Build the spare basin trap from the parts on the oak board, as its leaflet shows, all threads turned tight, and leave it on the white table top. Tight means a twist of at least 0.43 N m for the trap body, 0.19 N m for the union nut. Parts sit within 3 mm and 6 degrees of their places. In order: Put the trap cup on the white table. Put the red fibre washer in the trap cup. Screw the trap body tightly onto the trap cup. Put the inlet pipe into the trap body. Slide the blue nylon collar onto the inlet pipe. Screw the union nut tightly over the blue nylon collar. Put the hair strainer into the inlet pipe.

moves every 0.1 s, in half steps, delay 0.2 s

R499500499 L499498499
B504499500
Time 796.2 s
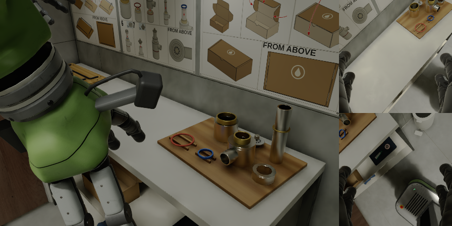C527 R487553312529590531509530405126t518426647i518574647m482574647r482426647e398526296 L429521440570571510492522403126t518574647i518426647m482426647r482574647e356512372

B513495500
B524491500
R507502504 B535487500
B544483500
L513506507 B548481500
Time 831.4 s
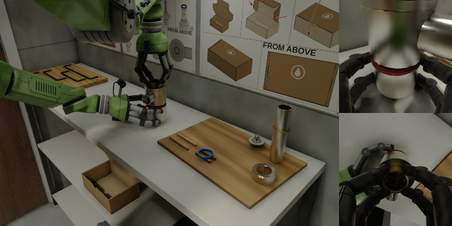C527 R489572451500600500598500480016t520485645i518517646m482515646r482485645e473514376 L488599451595526518518501402056t519537646i518464646m482464646r482538646e393532393

R499498499500470500500i502459473m502460474r502540473
R500498497500474500500i502458473m502460474r502540473
R500500497i502458473m502462475r502540474
R499502499i502458473m502463476r502539474
Rt495529484i502458473m502464476r502539474
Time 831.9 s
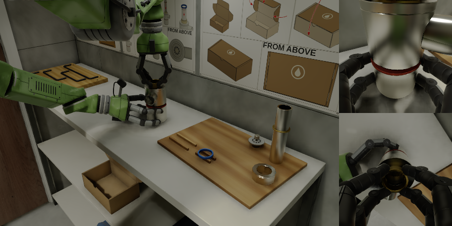C527 R489573451500600499600500505016t521485645i518517646m482512645r482486645e473513376 L488599452595526519519501402056t519537646i518464646m482464646r482538646e393532393

Ri502458473m502464476r502539474
Ri502458473m502464476r502539474
Ri502458473m503463476r502539474
Ri503458473m503463476r503539474
Ri503458473m503464476r503539474
R499502499501512501500i503458473m503464476r503539474 L500498497
R499502499501542501500t495529483i503458473m503464476r503539474
R499502499501570499500i503458473m503463476r503539474
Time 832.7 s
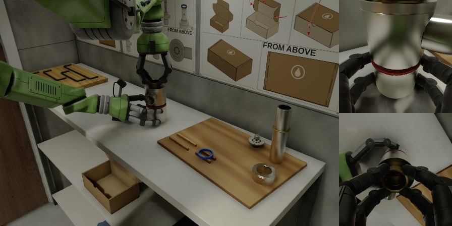C527 R489573451500600499600500501016t521485645i518517646m482512645r482486645e473513376 L488599452595526519519500402056t519536646i518464646m482464646r482538646e393532393

R499502499501592499500i503458473m503463476r503539474
R499502499500604500500i503458473m503463476r503539474
R500502500500608500500i503458473m503463476r503539474
R501502499501608499500i503458473m504463476r503539474
R501502499501608499500i504458473m504463476r504539474
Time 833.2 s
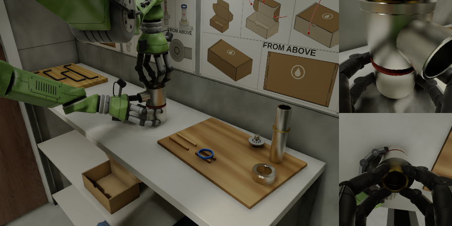C527 R489573451499600499567500426016t521485645i518517646m482512645r482486645e473514376 L488599452595526518519501402056t519536646i518464646m482464646r482538646e393532394

R501502499501608499500i504458473m504463476r504539474
R501502499499608499500i504458473m504463476r504539474
R501502499499608499500i504458473m504463476r504539474
R503502497499608499500i504458473m504463476r504539474
R503502497499608499500i504458473m504463476r504539474
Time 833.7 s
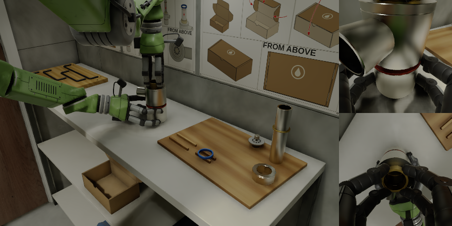C527 R488573452499600500473500404017t521485645i518517646m482512645r482486645e473516376 L488599452595526518518501402056t519537646i518464646m482464646r482538646e393532394

R503502497499608499500i504458472m504463476r504539474
R503502494499608499500i504458472m504463476r504538474
R503502494499608499500i504458472m504463476r504538474
R503502494499610499500i504458472m505463476r504539474
R501502496499608499500i504458472m505463476r505539474
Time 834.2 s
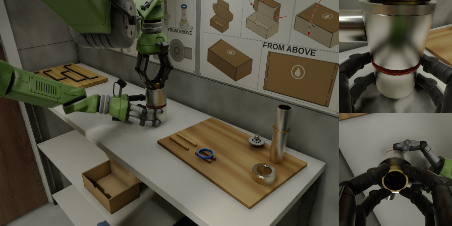C527 R489573452499600501404500472017t521485645i518517646m482512645r482486645e473517376 L488599451595526518518501402056t519537646i518464646m482464646r482538646e393532393

R501502496497608500500t495529483i505458472m505463476r505538474
R501502493499608501500i505458472m505463476r505539474
R500502494499608501500i505458472m505464476r505538474
R500502494499608501500i505458472m505463476r505538474
R498502493499606501500i505458472m505464476r505538474
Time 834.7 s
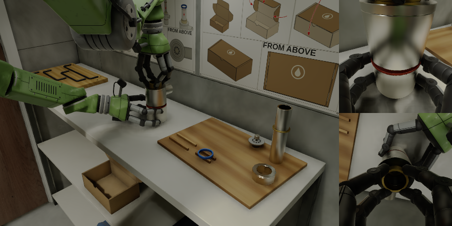C527 R489573452500600501426500568017t521485645i518517646m482513645r482486645e473518376 L488599451595526518518501402056t519537646i518464646m482464646r482538646e393532393

R497500494499606501500i505458472m505464476r505538474
R499502496499606501500i505458472m505463476r505538474
R499502496499606501500i505458472m505464476r505538474
R499500496499600501500i505458472m506464476r505538474
R497500497499588501500i505458473m506464477r505538475 Li501547480m501547481r501453481
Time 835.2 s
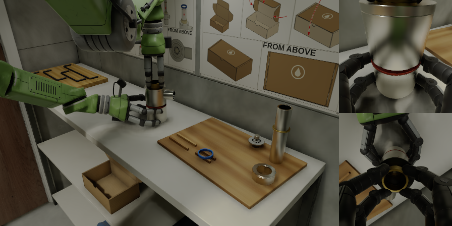C527 R489573451500600500518500598017t521485645i518517646m482513645r482486645e473518376 L488599451595526518518501402056t519537646i518464646m482464646r482538646e393532393

R497500497501564501500t497518492i503474488m503478490r503523489 Li501547480m501547481r501453481
R497496497501530501500t500502499i500497499m500498499r500503499 Li501547480m501547481r501453481
R497494497t500499500i500501500m500501500r500499500 Li501547480m501547481r501453481
R499492499t500498500i500501500m500501500r500498500 Li501547480m501547481r501454481
R499492499500486500500t499498500i500501500m500501500r500498500 Li501547480m501547481r501453481
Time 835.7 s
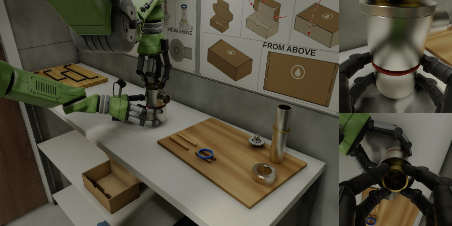C527 R489573451500600500561500579020t522483646i518519646m482515646r482485646e473518376 L488599451595526518518501402056t519537646i518464646m482464646r482538646e393532393

R501494499500456500500t499498500i500501500m500501500r500498500 Li501547480m501547481r501453481
R501494499500428500500t498492500i500506500m500510500r500492500 Li501547480m501547481r501453481
R500496497500410500500t498491500i500507500m500512500r500491500 Li501547480m501547481r501453481
R499500499500400500500t498492500m500512499r500493500 Li501547480m501547481r501454481
R499500499500398500500t499498500i500501500m500505500 Li501547480m501547481r501454481
